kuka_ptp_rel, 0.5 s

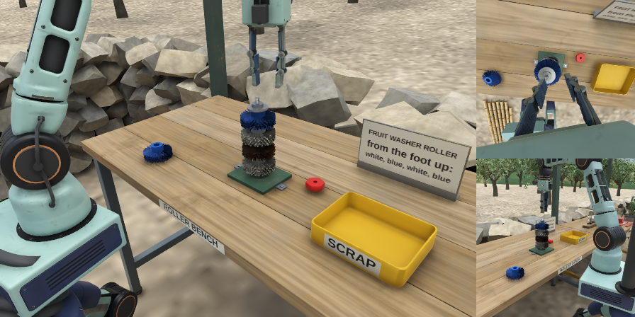R joints 24 21 -2 74 1 84 -36, 496 -222 289, 1 0 -100, 17 -99 0, 46. Torso joints 249. Base. Camera -227 -634 523, 72 51 -48, 55 -83 -5

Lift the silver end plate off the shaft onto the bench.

PTP_REL {A1 -1.83, A2 -1.44, A3 0.60, A4 10.19, A5 -0.23, A6 -8.79, A7 2.27}
